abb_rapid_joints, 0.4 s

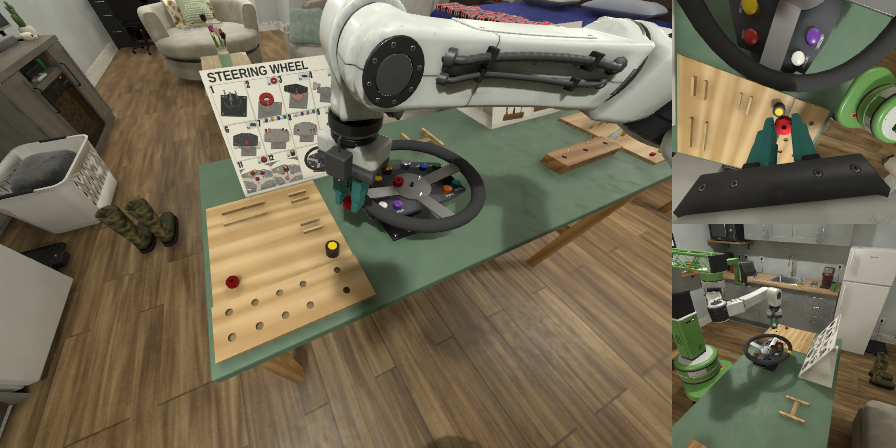R joints 51 93 -82 128 97 -95 -44, 764 34 155, 0 0 -100, -85 -52 0, 23. Torso joints 378. Base. Camera 512 166 438, 58 -24 -78, -39 -92 0
MoveAbsJ [50.8,93.1,-81.9,127.7,97.4,-94.5,-44.2], vmax, fine, tool0;
g_MoveTo 22.9;
Set_torso [378.4];
Set_base [0.0,0.0,0.0];

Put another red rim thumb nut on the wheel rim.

MoveAbsJ [61.1,90.2,-78.7,126.1,97.0,-98.9,-101.8], vmax, fine, tool0;
g_MoveTo 12.9;
Set_torso [380.3];
Set_base [0.1,0.0,0.0];
